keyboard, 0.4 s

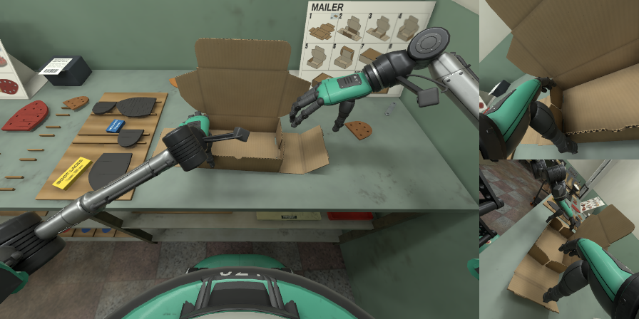R 194 340 331, -14 99 1, -99 -14 6, 96, tips 15 -10 123, 21 101 125, 4 104 125, -13 105 122, -28 103 103. L -91 417 336, 4 97 23, 20 21 -96, 96, tips 16 24 117, 21 -117 118, 4 -118 118, -12 -118 115, -28 -114 95. Base. Head 0 50. Camera 478, 0 83 55, 100 0 0

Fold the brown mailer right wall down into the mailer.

R> d29 f36 s6 x37 thumb 0 18 1 index 0 -17 0 middle 0 -17 0 ring 0 -16 0 little 0 -10 4 L> middle 0 1 1
